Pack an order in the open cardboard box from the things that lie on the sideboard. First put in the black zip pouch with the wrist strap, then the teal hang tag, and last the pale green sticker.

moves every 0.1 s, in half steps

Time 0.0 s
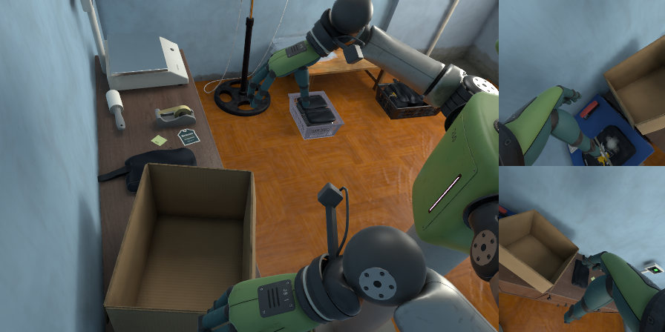C548 R531612401500600500400500491096t515488623i521606624m504606625r487607622l472604602e583604473 L514619288499600501600501509096t515512623i521394624m504394625r487393622l472396602e602597236

hold
R490514509t500506501i500494501m500494500r500494500l500496502
R475538519t500511501i500489501m500488500r500488500l500491504
R462560532500498500500t500511501i500488501m500488500r500488500
R454572539502498502500t500512500i500488500m500488500r500488500
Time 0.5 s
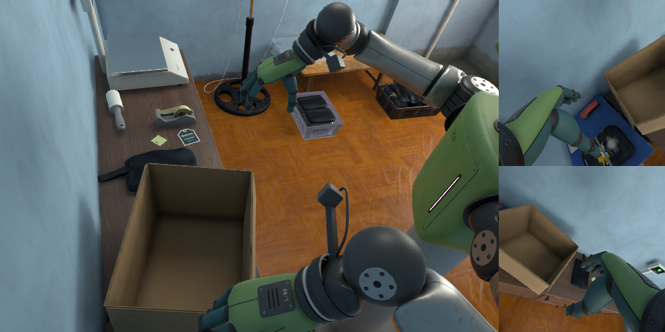C548 R526619405500600500400500491083t515498624i521595626m504596625r488596622l472597606e584610476 L514619288499600501600501509096t515512623i521394624m504394625r487393622l472396602e602597236

R450578541502498502500t500505501i500498500m500499500r500494500l501495502
R448580543t500516500i500493500m500496500r500495500l501494503
R448580543500498502500t500503500i500498500m500496500
R448580543t500509500i500495500m500496500r500498500
R448580543502498502500t501519497i500488499m500492499e513538513
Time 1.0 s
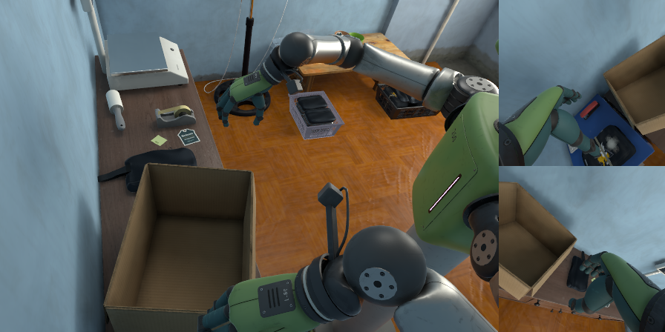C548 R510643418499600501401499489061t515511625i521586626m504588625r488588622l473590609e587623481 L514619288499600501600501509096t515512623i521394624m504394625r487393622l472396602e602597236

R448582543502498502500t500497500i500500499m500499500e511534509
R450580541500498502500i500503500
R450580541500498502500
R450582541502498502500
R452580539502498502500
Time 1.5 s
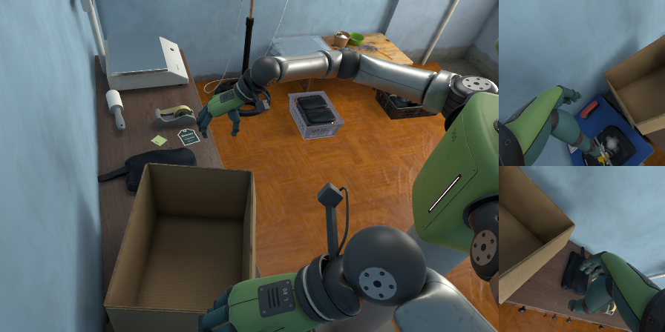C548 R496665429498600502401498486065t515507625i521587625m504587625r488588622l473590609e589634481 L514619288499600501600501509096t515512623i521394624m504394625r487393622l472396602e602597236

R452582539
R452582541500498502500
R452584539e493528482
R454584539502498502500
R454584537502498502500
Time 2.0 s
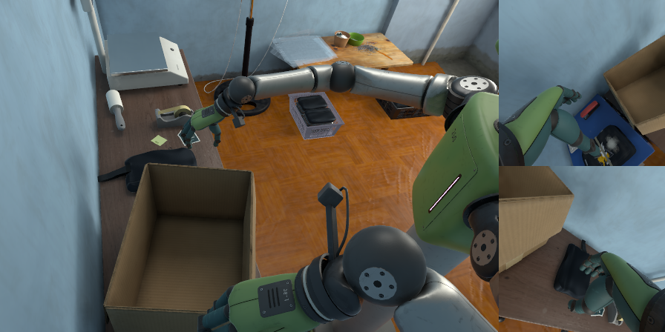C548 R484686439497600503401498485065t515507625i521587625m504587625r488588622l473590609e587642476 L514619288499600501600501509096t515512623i521394624m504394625r487393622l472396602e602597236

R456586535
R460588532500498502500
R464590530
R471582524
R481568513502500502500
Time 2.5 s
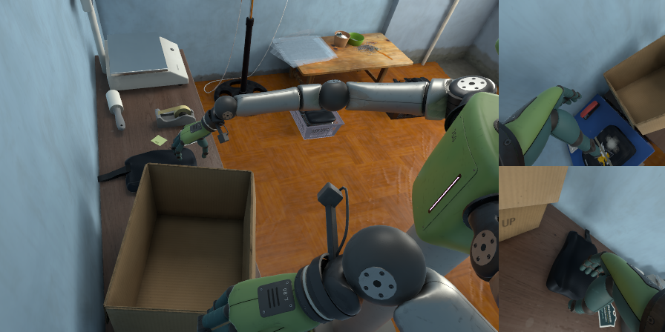C548 R473711448497600503401497483065t515507625i521587625m504587625r488588622l473590609e582650463 L514619288499600501600501509096t515512623i521394624m504394625r487393622l472396602e602597236

R490544507
R496516502
R498502500
hold
hold
R500502500
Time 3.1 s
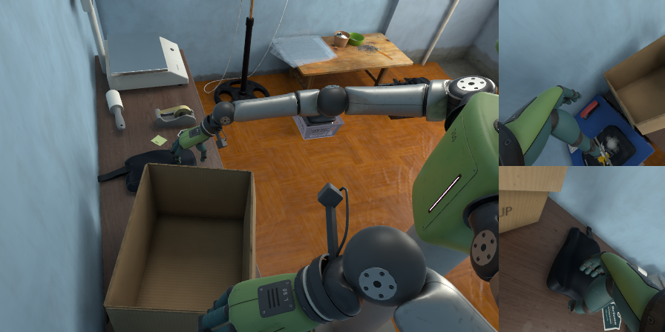C548 R472715449496600503401496483065t515507625i521587625m504587625r488588622l473590609e581652459 L514619288499600501600501509096t515512623i521394624m504394625r487393622l472396602e602597236

R500508500
R500512498
R500512498
R500510498
R498510498
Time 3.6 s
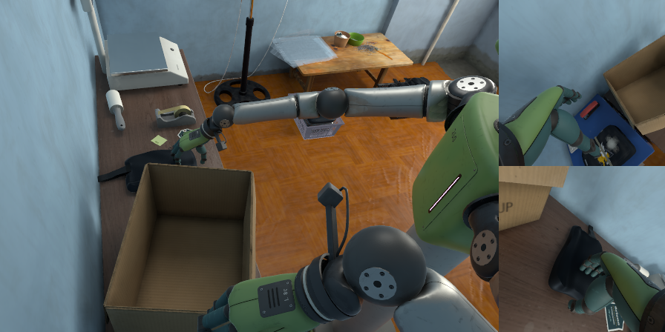C548 R472718448496600503401496483065t515507625i521587625m504587625r488588622l473590609e580653457 L514619288499600501600501509096t515512623i521394624m504394625r487393622l472396602e602597236

R498512498
R500512498
R500512500
R498510500
R498510498
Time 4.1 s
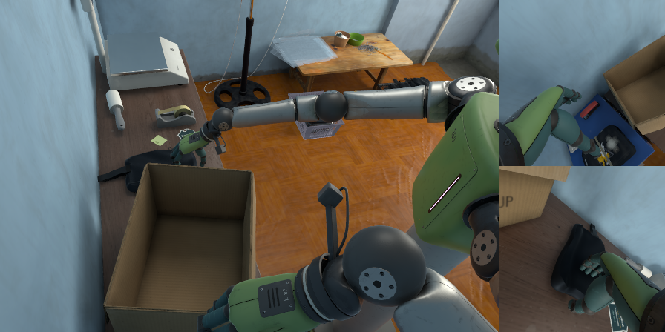C548 R472721448496600503401496483065t515507625i521587625m504587625r488588622l473590609e579654454 L514619288499600501600501509096t515512623i521394624m504394625r487393622l472396602e602597236

R500510500
R500512500
R500512500
R500510498
R500510500
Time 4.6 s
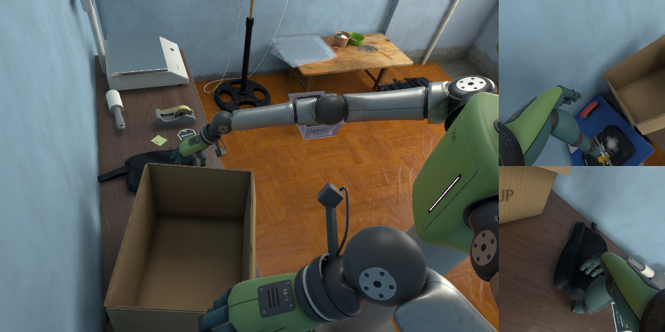C548 R472724448496600503401496483065t515507625i521587625m504587625r488588622l473590609e579654451 L514619288499600501600501509096t515512623i521394624m504394625r487393622l472396602e602597236

R500512500
R500512500
R500500500
hold
Ri500501500
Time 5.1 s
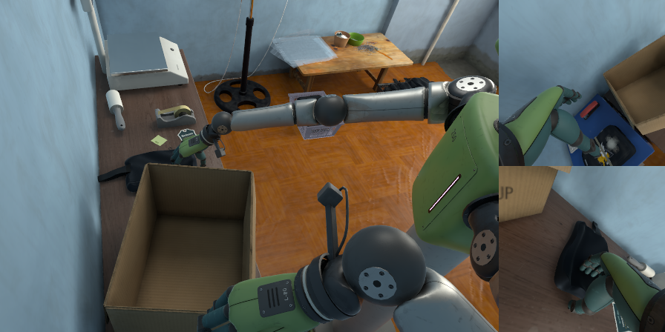C548 R472725448496600503401496483066t515507625i521587625m504587625r488588622l473590609e578654450 L514619288499600501600501509096t515512623i521394624m504394625r487393622l472396602e602597236

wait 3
Rt500501500i500498500m500497500r500497500l500498500
Rt500503500i500496500m500495500r500495500l500496500
Ri500495500m500495500r500495500l500496500
Rt500503500i500495500m500495500r500495500l500496500
Rt500503500i500495500m500495500r500495500l500495500
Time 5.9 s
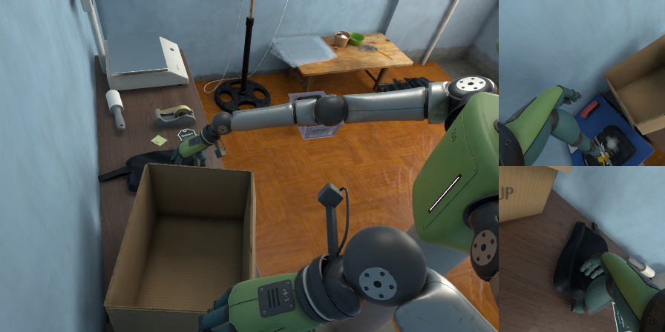C548 R472725448496600503401496483059t515509625i521583625m504582625r488583622l473585609e578654450 L514619288499600501600501509096t515512623i521394624m504394625r487393622l472396602e602597236

Rt500503500i500495500m500495500r500495500
Rt500504500i500495500m500495500r500495500l500496500
Ri500495500m500495500r500495500l500496500
Rt500504500i500495500m500495500r500495500l500496500
Rt500504500i500495500m500495500r500495500l500496500
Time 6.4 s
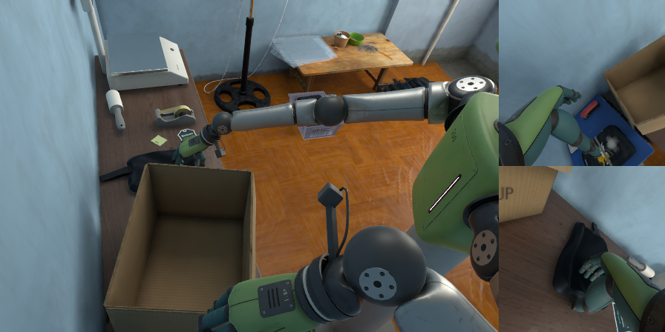C548 R472725448496600503401496483050t515512625i521578626m504575625r488575622l473578609e578654450 L514619288499600501600501509096t515512623i521394624m504394625r487393622l472396602e602597236

Rt500505500i500494500m500495500r500495500l500496500
Rt500505500i500494500m500495500r500495500l500496500
Rt500506500i500494500m500495500r500495500l500496500
Rt500506500i500493500m500495500r500495500l500495500
Rt500506500i500492500m500495500r500495500l500495500
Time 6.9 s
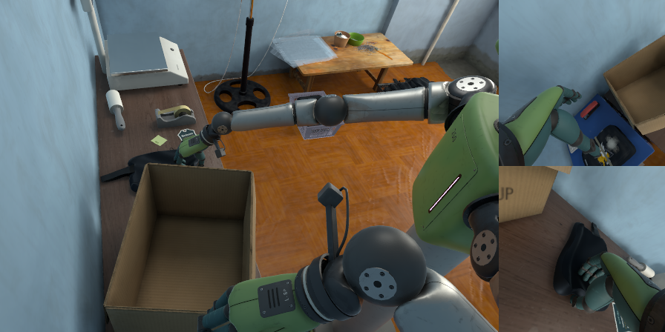C548 R472725448496600503401496483039t515516625i521574626m504568626r488567622l473571609e578654450 L514619288499600501600501509096t515512623i521394624m504394625r487393622l472396602e602597236

Rt500507499i500492499m500495499r500495500l500495500
R502502500t500507500i500490499m500494500r500495500l500495500
Rt500507500i500491499m500495500r500495500l500495500
Rt500506500i500492499m500495500r500495500l500495500
Rt500508499i500491499m500495500r500495500l500495500
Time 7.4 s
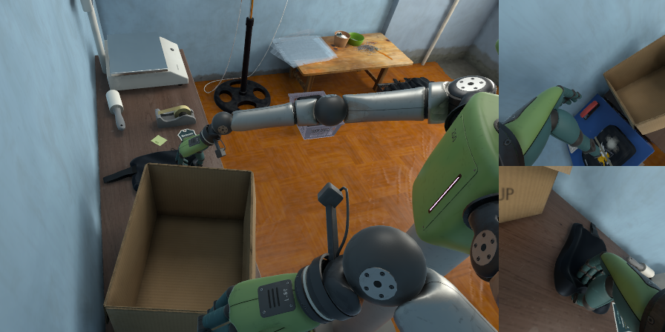C548 R472725448495600503401496483026t515523625i521567626m504560625r488559622l473563609e578654450 L514619288499600501600501509096t515512623i521394624m504394625r487393622l472396602e602597236

Rt500508499i500497499m500495500r500495500l500495500
Rt501507499m500495500r500495500l500495500
Rt501506500m500494500r500494500l500495500
Rt501506500m500494500r500494500l500495500
Rt500506500m500493499r500494500l500495500
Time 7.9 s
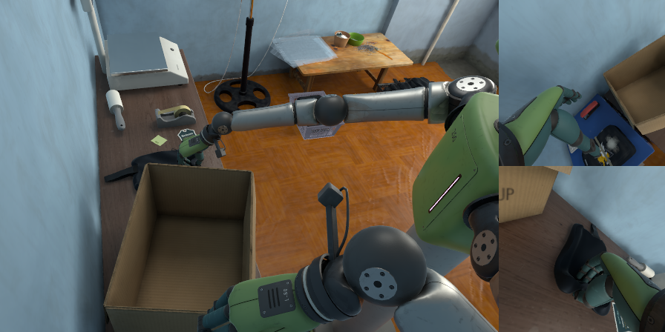C548 R472725448496600503401496483015t515529625i521564625m504555627r488551622l472556609e578654450 L514619288499600501600501509096t515512623i521394624m504394625r487393622l472396602e602597236

Rt500508500m500498499l500495500
Rt500508499l500495500
Rt501509499
Rt502514496i500494499m500493498r500504500l500502500
Rt504524491i499488497m501490496
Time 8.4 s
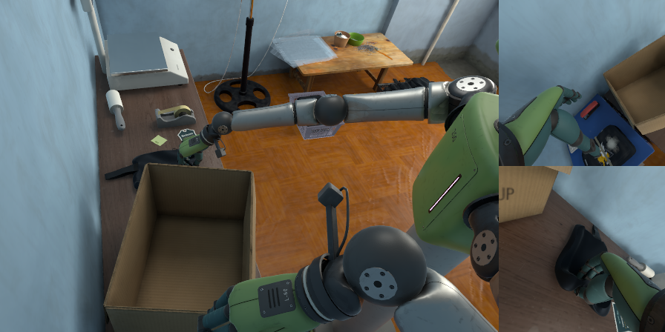C548 R472725448496600503401496483009t514535625i521564625m504554626r488547622l472550609e578654450 L514619288499600501600501509096t515512623i521394624m504394625r487393622l472396602e602597236

Rt505531485i499483494m501487494r500503500l500502500
Rm501487494r500500499
R500500500t504526487r500499500
R498484500500500502500
R494464498498500504500t504526487i500488495r500499500l500499500
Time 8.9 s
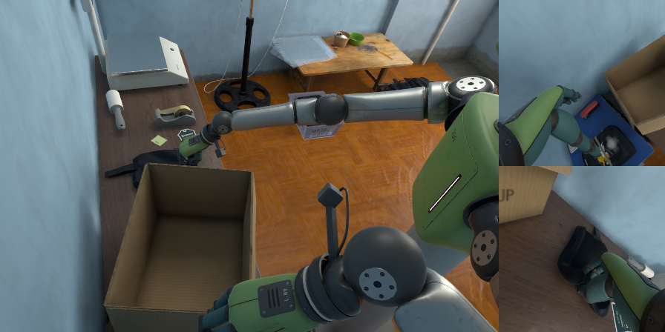C548 R472724448496600504401496483000t515542623i521558624m502552627r488550622l472552609e579654452 L514619288499600501600501509096t515512623i521394624m504394625r487393622l472396602e602597236

R492444498498500504500
R488430497498500506500m503488494
R488424497498500508500m503488494
R490424497498500506500
R490432497498500506500
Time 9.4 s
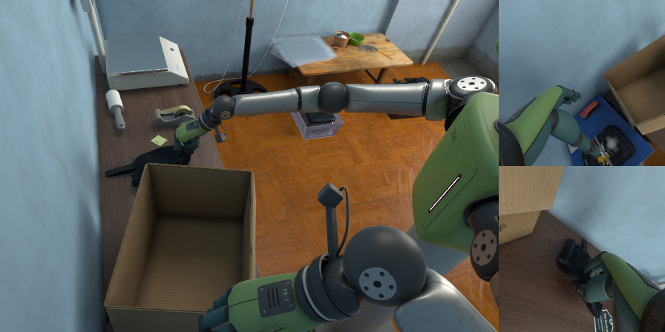C548 R469705447489599502402490483000t518543623i522559624m506552627r488549621l472551609e581650461 L514619288499600501600501509096t515512623i521394624m504394625r487393622l472396602e602597236

R492444496
R496468500
hold
hold
hold
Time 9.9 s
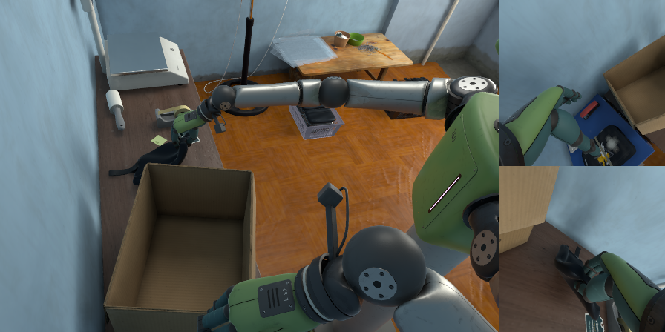C548 R468697447488599502402488483000t519543623i522559624m506552627r488549621l472551609e581647463 L514619288499600501600501509096t515512623i521394624m504394625r487393622l472396602e602597236

hold
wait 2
R500500498500500502500
hold
R494500502500502504500
R488500507499506510500
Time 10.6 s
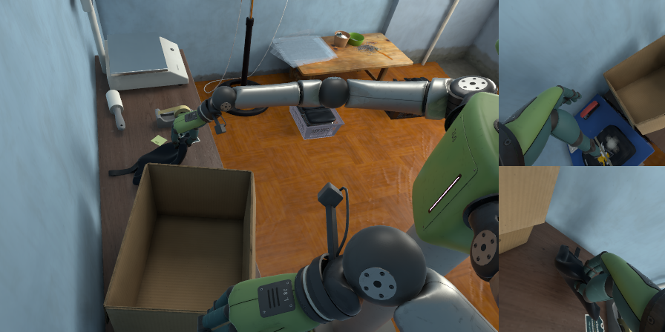C548 R467697447486599502402486484000t519543623i522559624m506552627r488549621l472551609e581648463 L514619288499600501600501509096t515512623i521394624m504394625r487393622l472396602e602597236

R486502507499508514500
R484502507499508516500e506506508
R482502505499508518500
R484502507499508518500
R484504507499510516500
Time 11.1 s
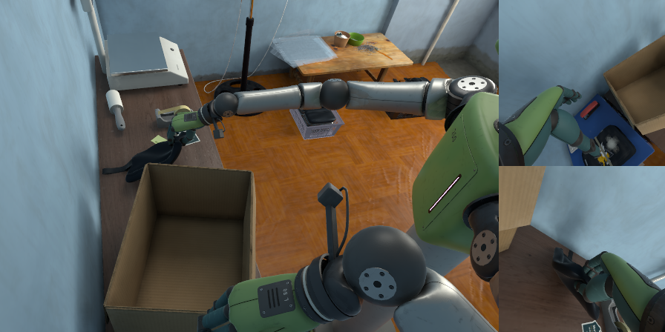C548 R463698448473596503404473491000t519543623i522559624m506552627r488549621l472551609e582650464 L514619288499600501600501509096t515512623i521394624m504394625r487393622l472396602e602597236

R484502507499510516500
R484502505499508516500
R484502507499508516500
R482504507499508516500
R482504505499508518500
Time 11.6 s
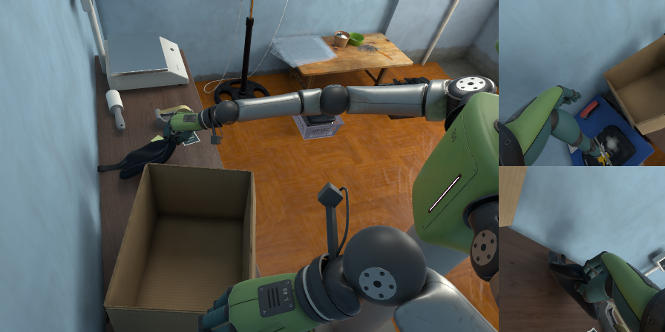C548 R457698451457590505410457500000t519543623i522559624m506552627r488549621l472551609e583654462 L514619288499600501600501509096t515512623i521394624m504394625r487393622l472396602e602597236

R484502505499510518500
R484502507501510516500
R482502507501510516500
R482504505499508516500
R490504503499504510500
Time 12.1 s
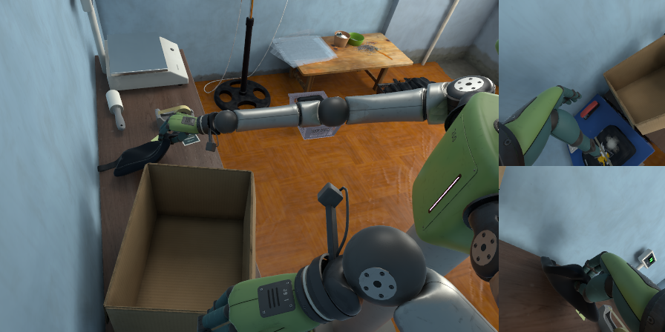C548 R452698453444583508418444507000t519543623i522559624m506552627r488549621l472551609e583660454 L514619288499600501600501509096t515512623i521394624m504394625r487393622l472396602e602597236

R498502502500502504500
R500500502
hold
hold
R502500508500506500500
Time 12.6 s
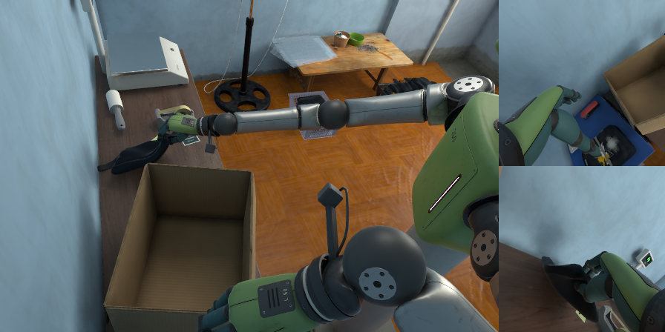C548 R452699453443582509419442508000t519543623i522559624m506552627r488549621l472551609e583661453 L514619288499600501600501509096t515512623i521394624m504394625r487393622l472396602e602597236

R505500516500514502500
R505500518500516502500
R503500518500518502500
R505500520500518502500
R505500522500518502500
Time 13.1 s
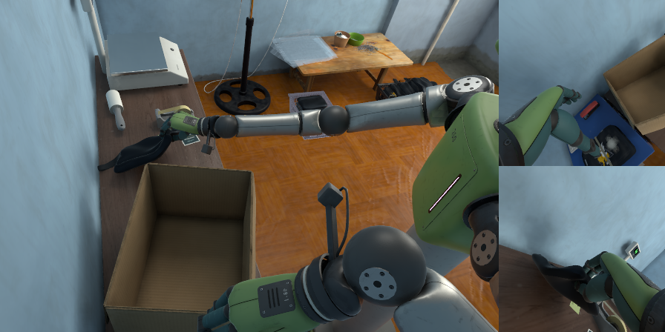C548 R453699458444581516421441519000t519543623i522559624m506552628r488549621l472551609e584665450 L514619288499600501600501509096t515512623i521394624m504394625r487393622l472396602e602597236

R505500522500518502500
R505502520500518502500
R505500520500518502500
R505500520500518502500
R505500520500518502500
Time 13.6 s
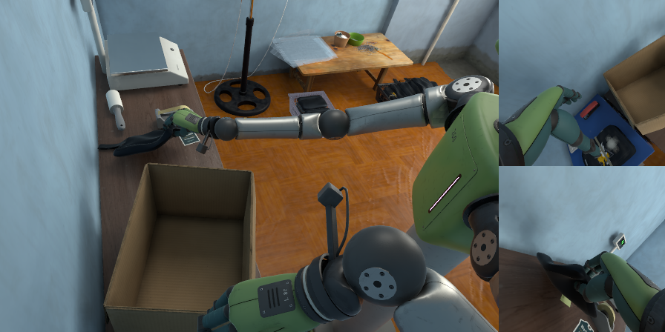C548 R455699464445580525427440532000t519543623i522559624m506552628r488549621l472551609e584666447 L514619288499600501600501509096t515512623i521394624m504394625r487393622l472396602e602597236

R505498520500518502500
R505498520500516502500
R505500518502516502500
R503500512
hold
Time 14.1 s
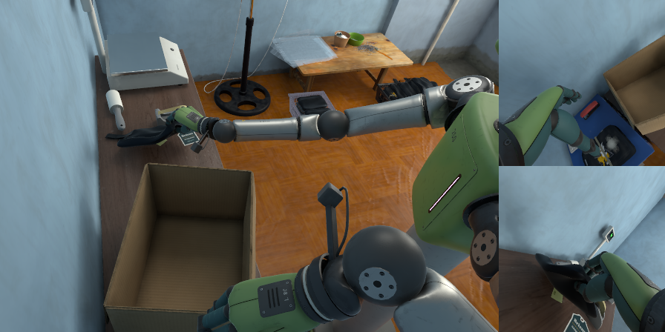C548 R456698469448579534434438542000t519543623i522559624m506552628r488549621l472551609e582665445 L514619288499600501600501509096t515512623i521394624m504394625r487393622l472396602e602597236

hold
hold
hold
R516500495498500498500
R532500492496498498500
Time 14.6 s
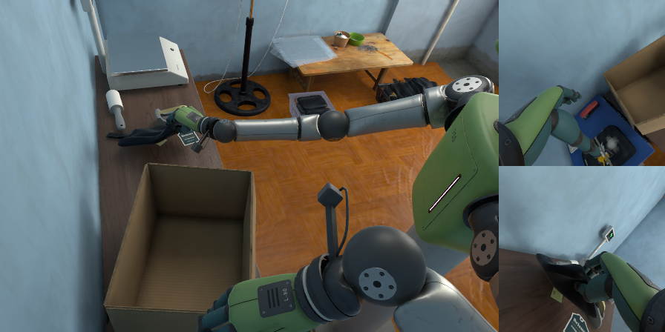C548 R457698469449579533433439543000t519543623i522559624m506552628r488549621l472551609e584667446 L514619288499600501600501509096t515512623i521394624m504394625r487393622l472396602e602597236

R540502494496498498500
R540500492498498496500
R537500490498496496500
R537502490498496496500
R535502488498496496500e531522524
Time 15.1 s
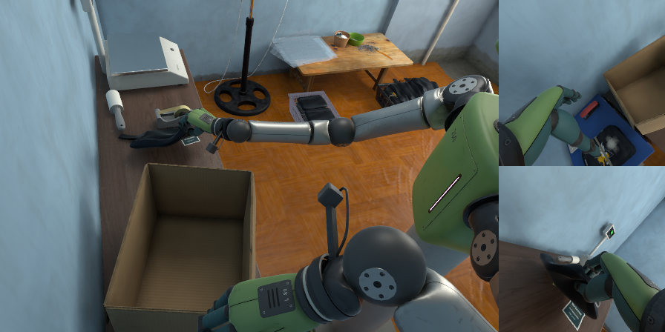C548 R468699466450582530430442542000t519543623i522559624m506552628r488549621l472551609e595678452 L514619288499600501600501509096t515512623i521394624m504394625r487393622l472396602e602597236

R533500486498496496500
R531498486498496496500
R527498484496494496500
R527500484496494494500
R527498484498494494500
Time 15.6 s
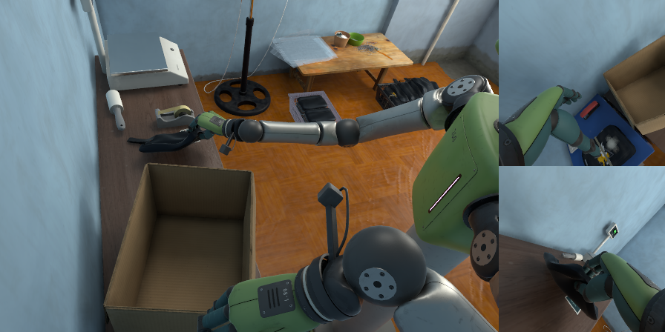C548 R476699462452584526427445540000t519543623i522559624m506552628r488549621l472551609e602682457 L514619288499600501600501509096t515512623i521394624m504394625r487393622l472396602e602597236

R527498482498494496500
R523498485498494496500
R514500491
hold
hold
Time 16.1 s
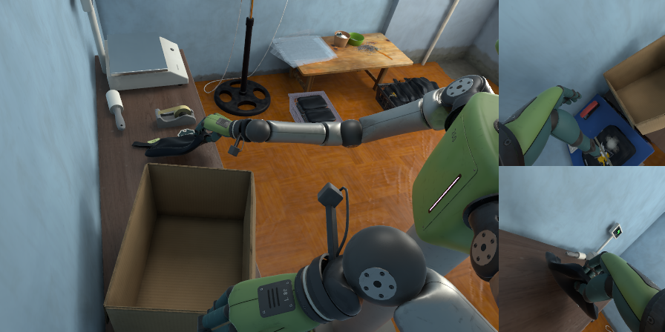C548 R481698459454586522423449538000t519543623i522559624m506552628r488549621l472551609e605684459 L514619288499600501600501509096t515512623i521394624m504394625r487393622l472396602e602597236

R500498500
hold
hold
R496494502502498508500
R492486502507498516500
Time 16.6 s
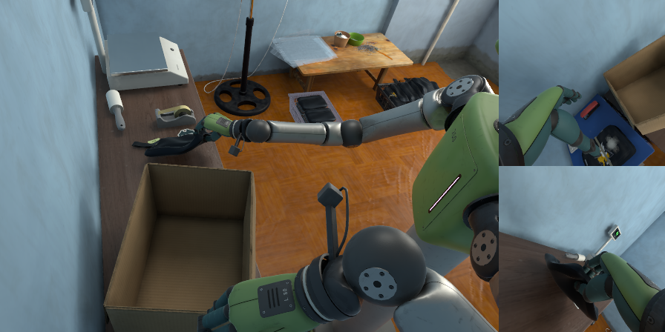C548 R481697459450583523425445536000t519543623i522559624m506552628r488549621l472551609e606684459 L514619288499600501600501509096t515512623i521394624m504394625r487393622l472396602e602597236

R490484503507498518500
R490484503507498518500
R490484503509498520500
R490482503509498520500
R490482503509498520500
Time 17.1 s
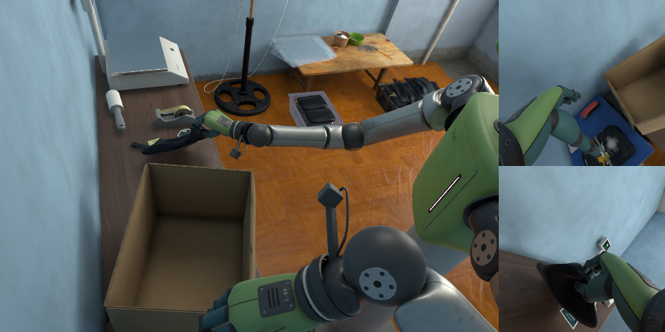C548 R478692460438573528434431531000t519543622i522559624m506552628r488549621l472551609e607686458 L514619288499600501600501509096t515512623i521394624m504394625r487393622l472396602e602597236

R490484503509498520500
R490486503507498518500
R490486505507498516500
R494490502505498512500
hold
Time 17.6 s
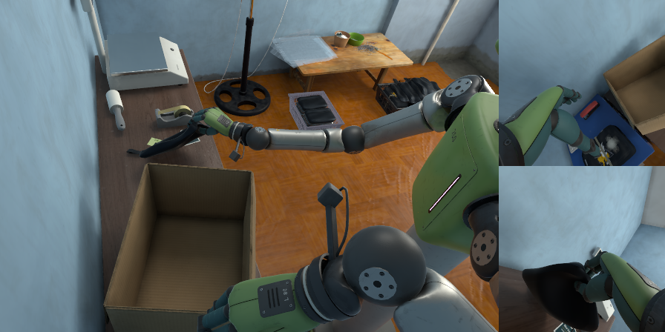C548 R475688461427560532445420524000t519543622i522559624m506552628r488549621l472551609e608688455 L514619288499600501600501509096t515512623i521394624m504394625r487393622l472396602e602597236

hold
hold
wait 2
R475496511508504498500e474480500
R447492523514508495500
R437492528518508495500
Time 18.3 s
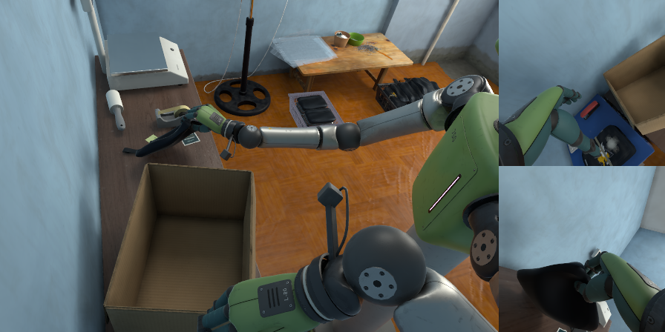C548 R468687464429559538444420521000t519543622i522559624m506552628r488549621l472551609e602684454 L514619288499600501600501509096t515512623i521394624m504394625r487393622l472396602e602597236

R441498527516508493500
R457516521509504487500
R477532509501502482500
R494540504497500478500
R502542502495498478500
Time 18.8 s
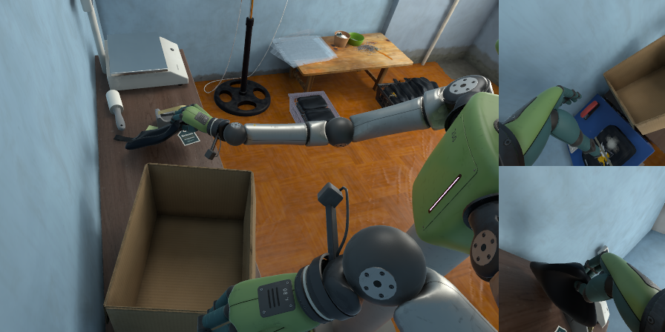C548 R460694468440568542433428519000t519543622i522559624m506552628r488549621l472551609e591675450 L514619288499600501600501509096t515512623i521394624m504394625r487393622l472396602e602596236

R506542502493496480500
R508540500493496482500
R510538499493498482500
R512536499493498482500
R514534499493496484500
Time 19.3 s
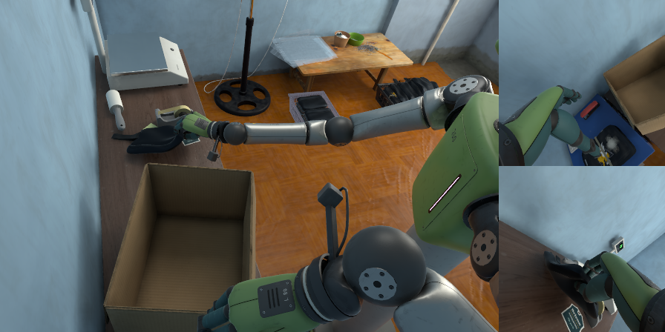C548 R463705468451579536421442521000t519543622i522559624m506552628r488549621l472551609e591675450 L514619288499600501600501509096t515512623i521394624m504394625r487393622l472396602e602597236

R514532497491496484500
R514530497491498486500
R512530497493498488500
R510532497493498488500
R508530500493498488500
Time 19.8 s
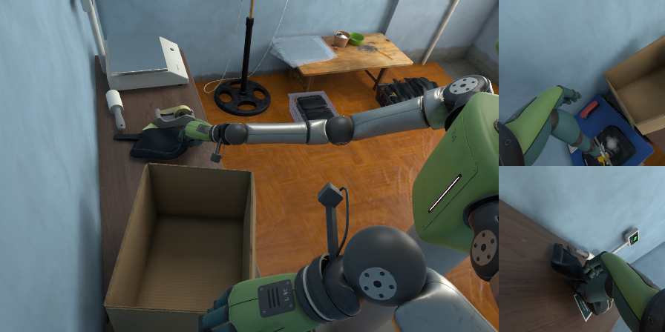C548 R467714467460587529415453523000t519543622i522559624m506552628r488549621l472551609e592675452 L514619288499600501600501509096t515512623i521394624m504394625r487393622l472396602e602597236

R508528500495498488500
R510524499495498488500
R506516498
hold
hold
hold
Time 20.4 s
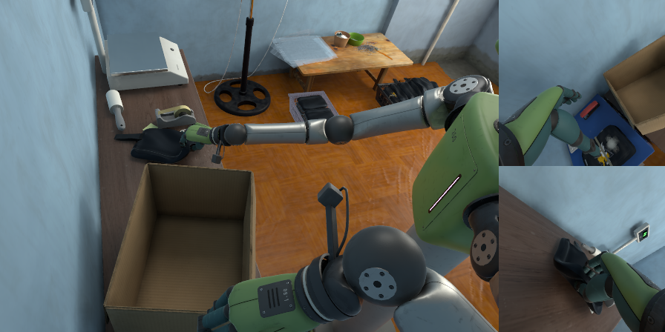C548 R468719467465590526412459523000t519543622i522559624m506552628r488549621l472551609e592674452 L514619288499600501600501509096t515512623i521394624m504394625r487393622l472396602e602597236

R500496500504498502500e502498508
R500494498510496503500
R500492500514494503500
R500494500514494503500
R500492500512494503500
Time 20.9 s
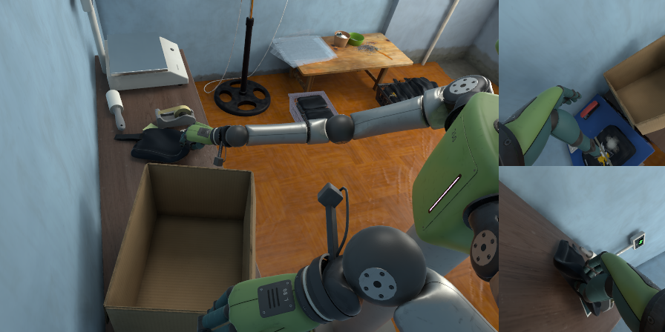C548 R468717467462587533412455516000t519543622i522559624m506552628r488549621l472551609e593675453 L514619288499600501600501509096t515512623i521394624m504394625r487393622l472396602e602597236

R500492498512494503500
R498490498514494503500
R498492498514494503500
R498492500512494503500
R500492500512494503500
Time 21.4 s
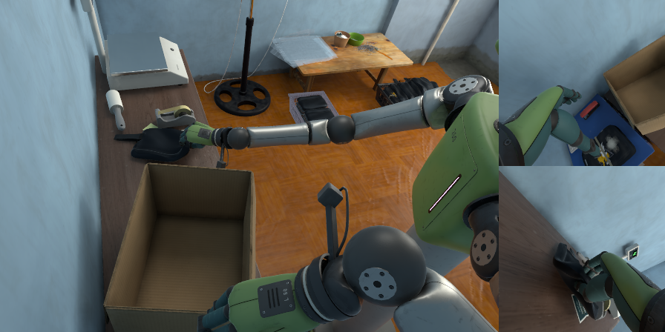C548 R468715467458581540413452506000t519543622i522559624m506552628r488549621l472551609e594676454 L514619288499600501600501509096t515512623i521394624m504394625r487393622l472396602e602597236

R498490500512494505500
R498490500512492505500
R498488500512492503500
R496488500512494503500
R494486498512494505500
